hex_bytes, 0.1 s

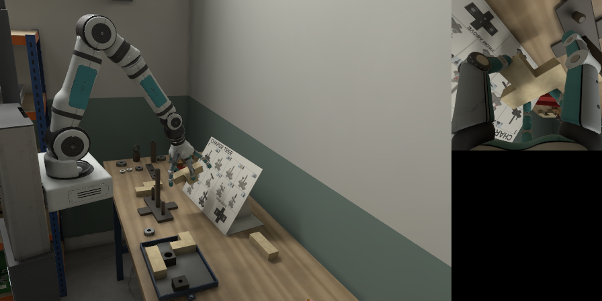R -121 607 1324, 26 94 20, -48 -6 88, 92, tips 0 -54 146, 89 -29 145, 32 44 146, -31 44 146, -89 -29 145. Base. Camera 797, 2 35 93, 100 -7 0

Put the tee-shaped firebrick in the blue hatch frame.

8D06EF7F482E81E813833800800800800800800800800800800800800800800800800800800
